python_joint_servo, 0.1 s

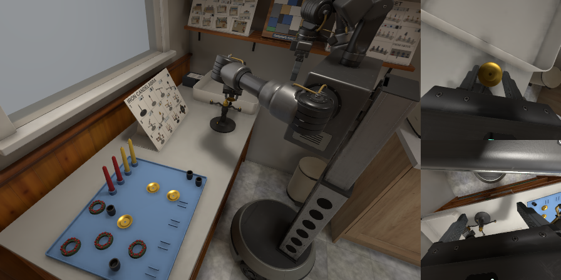R joints 154 3 -84 124 -46 53 -138, 210 15 462, 0 0 -100, -26 97 0, 110. L joints 90 -11 -108 68 -45 -4 -69, 577 -176 127, 25 -43 -87, -87 -49 0, 51. Torso joints 763. Base. Camera 0 866 766, 43 -64 -64, -79 -61 8
right.servo_j([2.681, 0.059, -1.466, 2.164, -0.810, 0.919, -2.414])
right.gripper.move(0.110)
left.servo_j([1.576, -0.192, -1.891, 1.195, -0.789, -0.065, -1.209])
left.gripper.move(0.051)
torso.move(0.763)
base.move(0.000, 0.000, 0.000)

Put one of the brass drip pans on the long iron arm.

left.servo_j([1.567, -0.194, -1.896, 1.190, -0.782, -0.069, -1.214])
left.gripper.move(0.043)
